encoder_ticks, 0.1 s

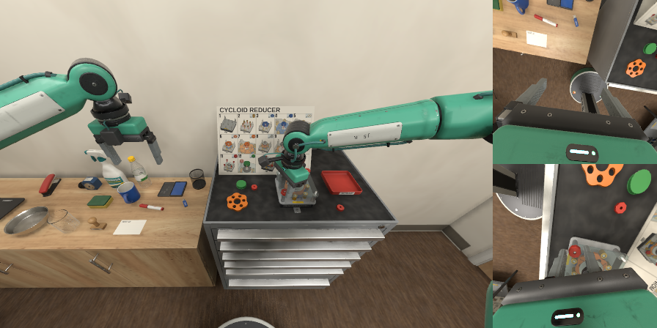R joints 116 35 -119 114 -75 70 138, 515 -139 95, -1 1 -100, 92 38 0, 34. L joints 102 59 -80 112 104 -106 55, 510 306 237, 0 0 -100, 0 -100 0, 110. Torso joints 689. Base. Camera 141 0 530, 76 -1 -65, -1 -100 0
3365,2446,696,3342,1194,2841,3621,34,3211,2722,1133,3318,3227,841,2673,110,689,0,0,2048

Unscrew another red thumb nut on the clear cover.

3360,2446,693,3343,1188,2836,3624,34,3211,2722,1133,3318,3227,841,2673,110,689,0,0,2048
